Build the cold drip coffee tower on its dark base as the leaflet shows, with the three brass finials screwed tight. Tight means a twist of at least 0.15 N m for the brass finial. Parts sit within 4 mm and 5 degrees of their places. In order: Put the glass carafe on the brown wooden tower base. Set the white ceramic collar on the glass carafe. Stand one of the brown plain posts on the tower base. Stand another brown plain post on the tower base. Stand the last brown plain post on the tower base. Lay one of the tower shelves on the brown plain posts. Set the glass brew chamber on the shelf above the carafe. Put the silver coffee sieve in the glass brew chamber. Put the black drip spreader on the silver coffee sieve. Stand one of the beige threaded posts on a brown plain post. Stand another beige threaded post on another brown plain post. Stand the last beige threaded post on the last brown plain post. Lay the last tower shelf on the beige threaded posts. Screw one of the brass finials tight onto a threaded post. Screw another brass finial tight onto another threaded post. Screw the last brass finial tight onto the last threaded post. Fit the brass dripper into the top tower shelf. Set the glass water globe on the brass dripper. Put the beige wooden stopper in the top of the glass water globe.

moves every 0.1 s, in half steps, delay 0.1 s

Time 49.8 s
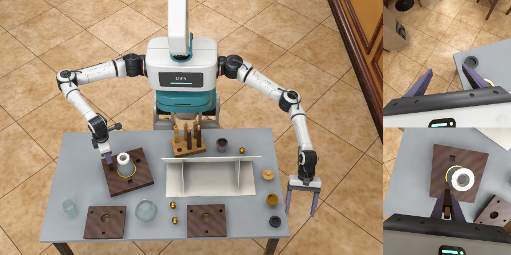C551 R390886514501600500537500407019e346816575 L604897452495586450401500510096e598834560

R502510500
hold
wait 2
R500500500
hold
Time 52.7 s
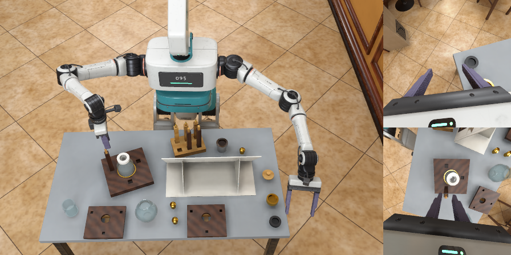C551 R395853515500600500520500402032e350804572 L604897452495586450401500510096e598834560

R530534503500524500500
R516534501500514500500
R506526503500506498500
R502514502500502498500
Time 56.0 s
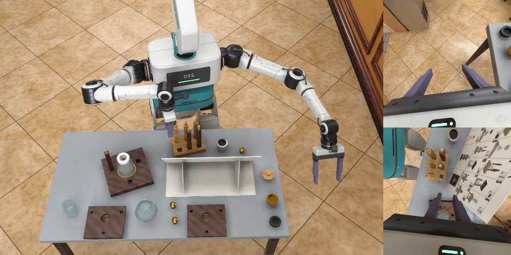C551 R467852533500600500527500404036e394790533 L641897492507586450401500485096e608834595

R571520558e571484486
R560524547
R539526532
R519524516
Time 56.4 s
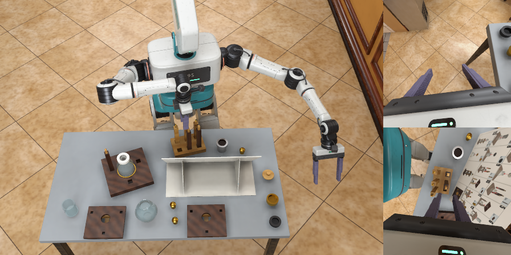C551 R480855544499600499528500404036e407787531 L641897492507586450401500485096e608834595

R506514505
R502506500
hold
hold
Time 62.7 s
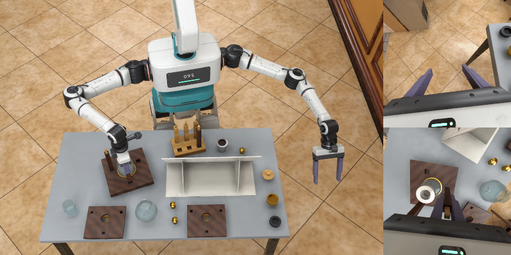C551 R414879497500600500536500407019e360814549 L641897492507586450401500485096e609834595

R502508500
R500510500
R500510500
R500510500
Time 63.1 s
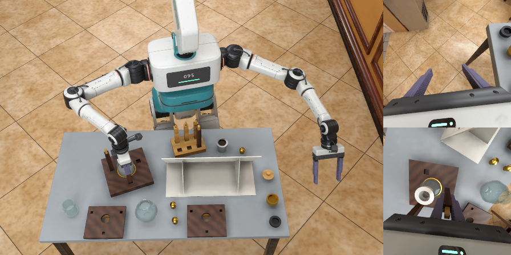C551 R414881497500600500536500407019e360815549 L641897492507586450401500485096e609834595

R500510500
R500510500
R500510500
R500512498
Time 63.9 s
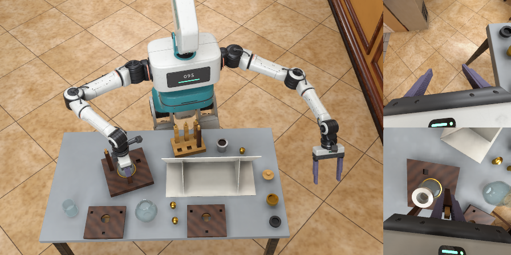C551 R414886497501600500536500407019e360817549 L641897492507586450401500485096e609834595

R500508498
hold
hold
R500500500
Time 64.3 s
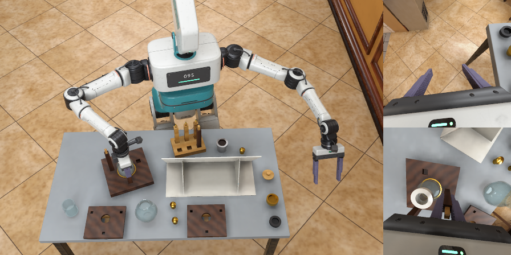C551 R414887497500600500536500407019e360817549 L641897492507586450401500485096e608834595

hold
hold
hold
R500500498500500500514
R500500498500500500513
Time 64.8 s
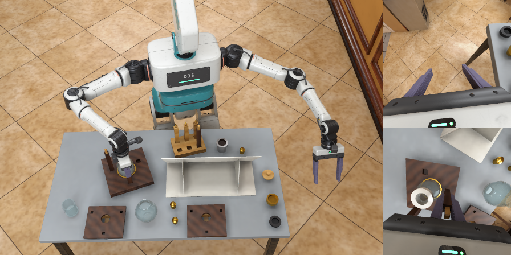C551 R414887497501600500536500407019e360817549 L641897492507586450401500485096e609834595

hold
hold
hold
hold
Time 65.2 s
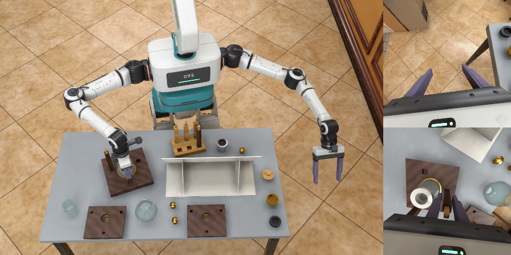C551 R414887497501600500536500407032e360817549 L641897492507586450401500485096e609834595

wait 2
R500484500
R500462502
R500434502
R500414500
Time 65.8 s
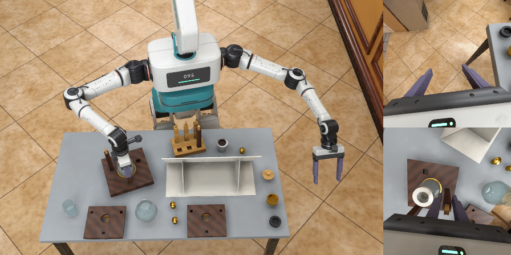C551 R414881497501600500536500407032e360815549 L641897492507586450401500485096e609834595

R500406500
R504412502
R517430510
R534448521500502502504e515472491
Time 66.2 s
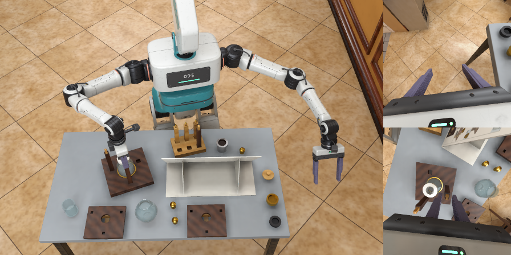C551 R415861497501600500536500407032e362809548 L641897492507586450401500485096e608834595

R555464535e519472488
R574474549500502500500e526472482
R584482554
R586486554500502498500
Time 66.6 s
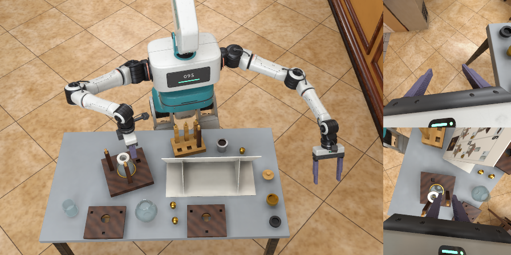C551 R426854504500600499534499406032e365805546 L641897492507586450401500485096e609834595

R587492556502504498500
R589494556
R587498556502502500500e555470471
R587498556e561468473
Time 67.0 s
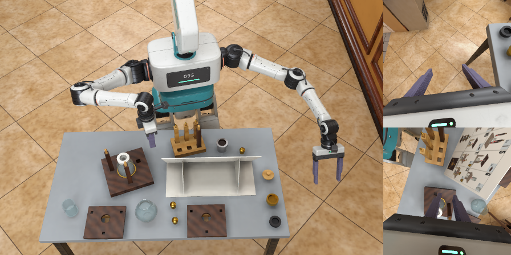C551 R448852518500600500532500405036e378797538 L641897492507586450401500485096e608834595

R587500556500502498500e566470476
R589502556500504498500e570472476
R589502556e576472479
R587504556500502498500
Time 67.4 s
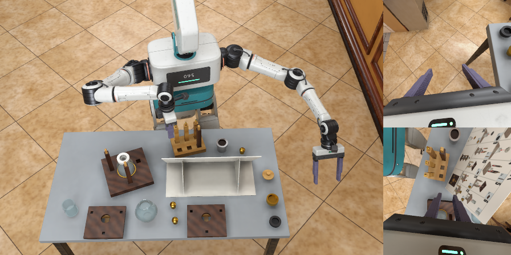C551 R467852531500600500530500405036e395790532 L641897492507586450401500485096e608834595

R588508554
R586510554502502498500
R578516549
R567522542500502498500
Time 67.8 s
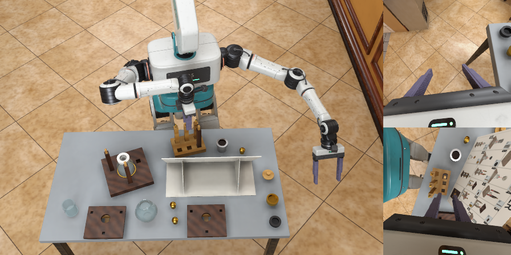C551 R484853542500600500529500404036e410787530 L641897492507586450401500485096e608834595

R544524528e546494502
R523522514
R510512505
hold
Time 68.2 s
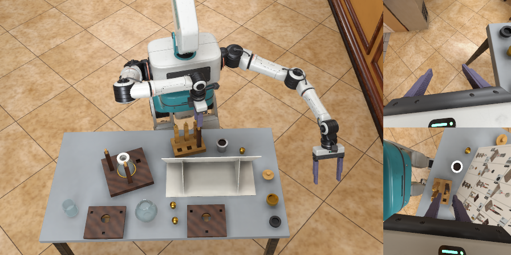C551 R495858549500600500528500404036e422786530 L641897492507586450401500485096e608834595

hold
hold
R498516500
R498534500
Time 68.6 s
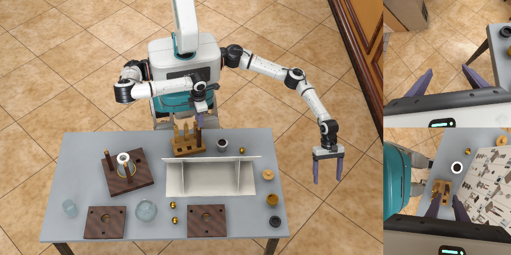C551 R495859549501600500528500404036e422787530 L641897492507586450401500485096e608834595

R500552500
R500566500
R500572500
R500572500
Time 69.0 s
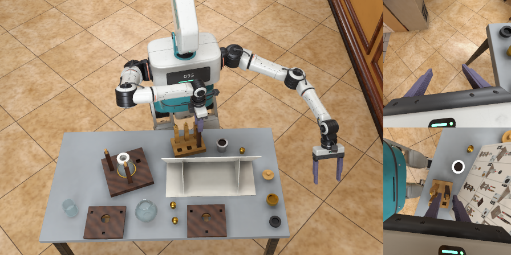C551 R495872549500600500528500404036e424793527 L641897492507586450401500485096e608834595

R500568500
R500560500
R500546500
R500530500
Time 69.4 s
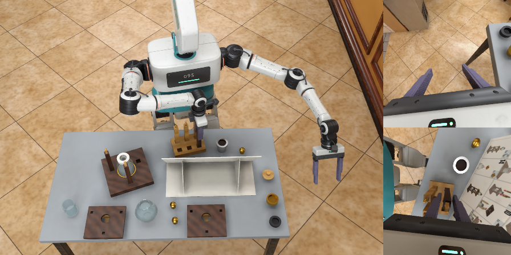C551 R495886549500600500528500404036e427799525 L641897492507586450401500485096e608834595

R500514500
R500504500
hold
hold
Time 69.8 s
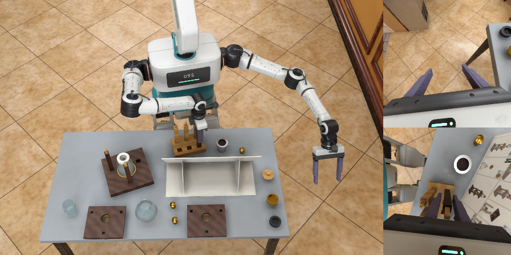C551 R495889549500600500528500404036e427800524 L641897492507586450401500485096e608834595

R500500500500500500464
hold
hold
hold
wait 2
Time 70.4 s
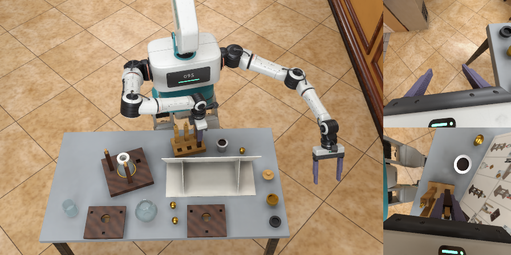C551 R495889549500600500528500404019e427800524 L641897492507586450401500485096e608834595

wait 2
R500480500
R498460500e489476507
R490448497e479468510
R478444494
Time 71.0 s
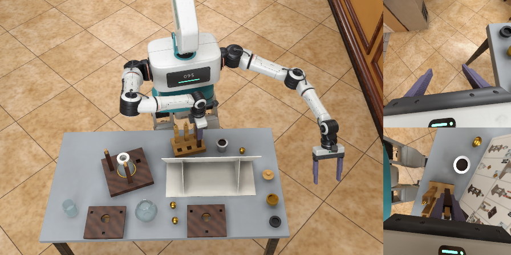C551 R494883549501600500528500404019e424796526 L641897492507586450401500485096e608834595

R457452486500498500500
R436464478
R418474475500496500500
R408480472
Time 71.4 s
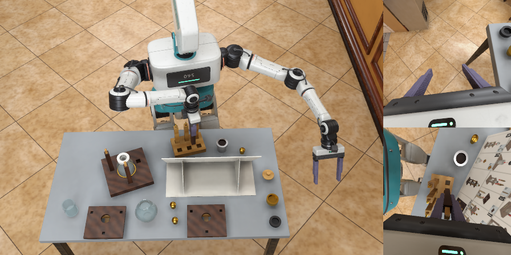C551 R483874545501600500529499404019e407794528 L641897492507586450401500485096e609834595

R404488470500498502500
R404492470502496504500e397510531
R402494469
R402496469500498502500
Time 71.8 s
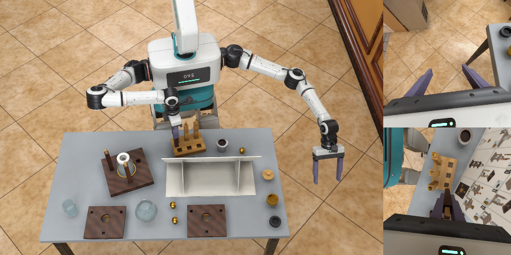C551 R462871538501600500532500405019e384797535 L641897492507586450401500485096e608834595

R402500469498496502500
R402502469
R402504469500496502500
R404510470
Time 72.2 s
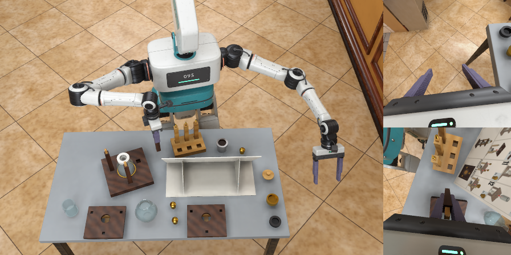C551 R443871533501600499534499406019e368804544 L641897492507586450401500485096e608834595

R412516472500498502500e447530560
R426522477500498504500e460526549
R453524484
R477522490
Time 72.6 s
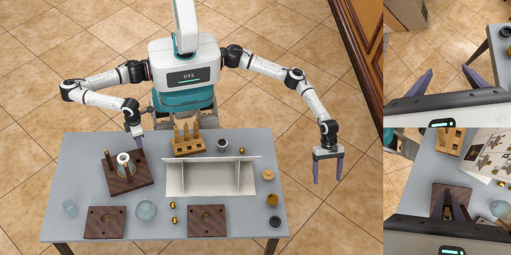C551 R424874527501600500536499407019e355812557 L641897492507586450401500485096e608834595

R490514495
hold
hold
hold
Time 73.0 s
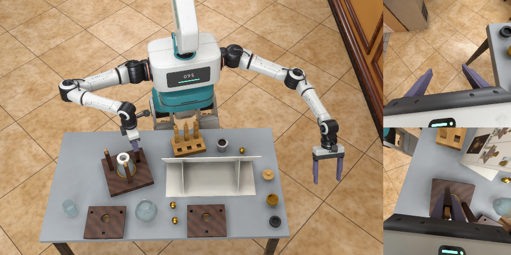C551 R421877526500600500536500407019e353814559 L641897492507586450401500485096e609834595

hold
R500502500
R500506500
R500506500
R500506500
R500510500
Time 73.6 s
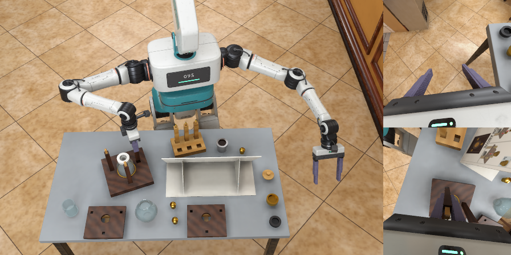C551 R421878525500600500536500407019e353814559 L641897492507586450401500485096e608834595

R500512500
R500510500
R500510500
R500510500
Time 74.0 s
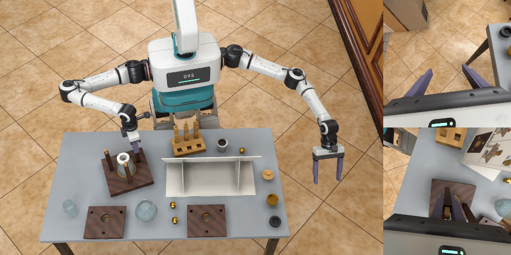C551 R421881525500600500536500407019e353815559 L641897492507586450401500485096e608834595

R500510500
R500510500
R500510500
R500510500
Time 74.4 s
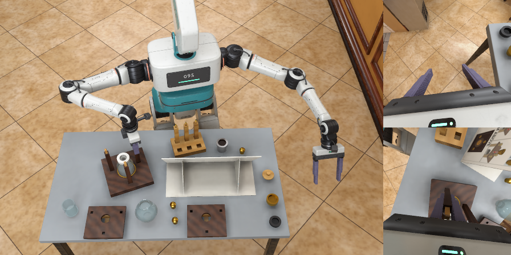C551 R421883525500600500536500407019e353815558 L641897492507586450401500485096e608834595

R500510500
R500510500
R500510500
R500510500
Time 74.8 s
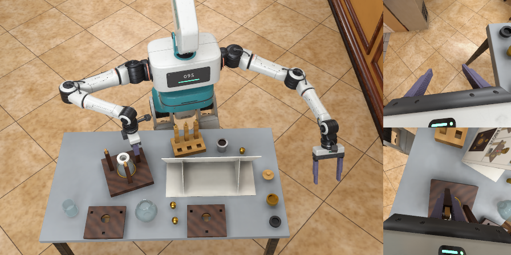C551 R421885526500600500536500407019e353816558 L641897492507586450401500485096e608834595

R500512498
R500512498
hold
R500504500
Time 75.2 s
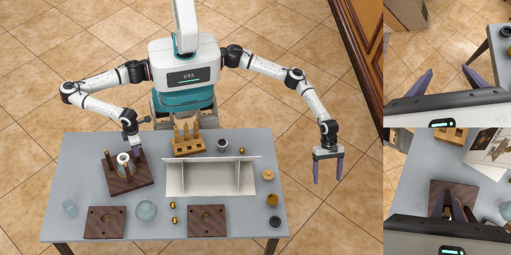C551 R421887526500600500536500407019e353817558 L641897492507586450401500485096e608834595

hold
hold
R500500500
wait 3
R500500500500500500515
R500500500500500500513
hold
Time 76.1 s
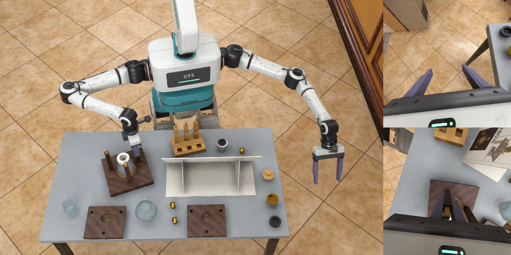C551 R421887526500600500536500407019e353817558 L641897492507586450401500485096e608834595

hold
hold
hold
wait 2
R500482498
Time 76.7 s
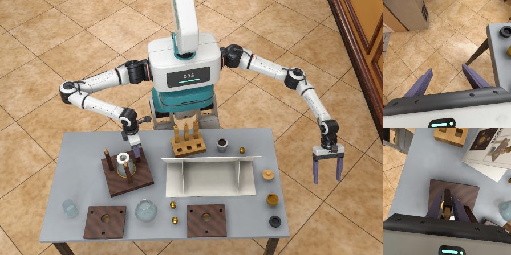C551 R421887526500600500536500407032e353817558 L641897492507586450401500485096e608834595

R500460498
R500434500
R500412500
R500400500
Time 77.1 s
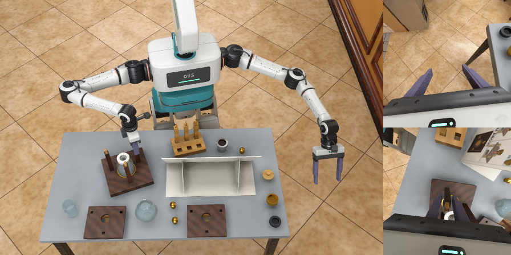C551 R421879525500600500536500407032e353815559 L641897492507586450401500485096e608834595

R500400498500500500532
R495414490500502500500e510468495
R490432479502504500500e510468495
R483448464502506500500e511480491
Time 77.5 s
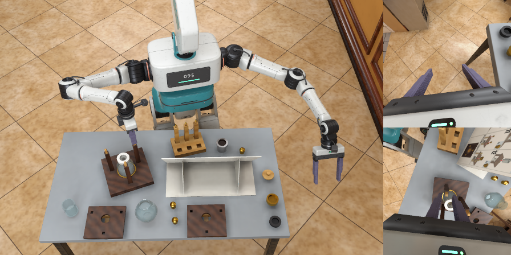C551 R420855524501600499535499406053e355807558 L641897492507586450401500485096e609834595

R476462448500508500500
R470476429500508500500
R463488414500510502500
R460502406500510502500
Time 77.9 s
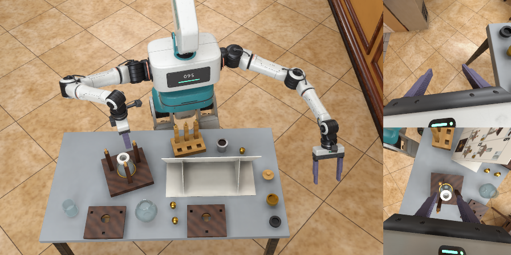C551 R415848513501600500530500405064e357805555 L641897492507586450401500485096e609834595

R458512404498510502500
R458520404498510502500
R458528406498510500500e527494470
R460536410498510500500
